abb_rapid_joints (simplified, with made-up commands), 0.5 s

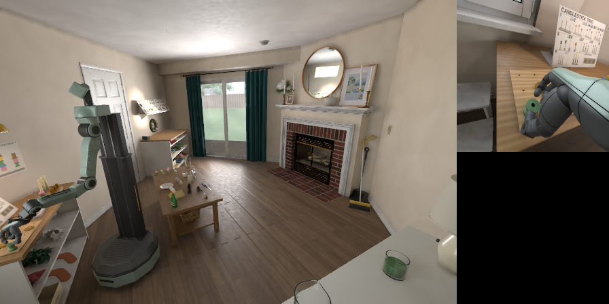R joints 7 12 85 -36 -78 92, 634 -182 48, 32 -1 -95, -2 -100 0, 25, tips 23 26 129, 22 87 131, 8 53 89, -13 49 79. Torso joints 685. Base. Camera 1353 1292 853, -94 -16 -29, -15 99 -4
MoveAbsJ [7.0,12.5,85.3,-35.8,-77.7,92.1], v10, fine, tool0;
g_MoveTo 24.8;
Set_thumb [22.7,25.7,128.6];
Set_index [22.4,86.7,130.6];
Set_middle [7.9,52.6,89.2];
Set_ring [-13.3,48.6,79.2];
Set_torso [684.6];
Set_base [0.0,0.0,0.0];

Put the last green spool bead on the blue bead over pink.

MoveAbsJ [7.0,12.4,83.5,-36.1,-76.2,93.2], v30, fine, tool0;
g_MoveTo 23.3;
Set_thumb [22.2,27.7,128.5];
Set_index [22.4,84.7,130.6];
Set_middle [7.9,52.7,88.8];
Set_ring [-13.3,48.7,79.0];
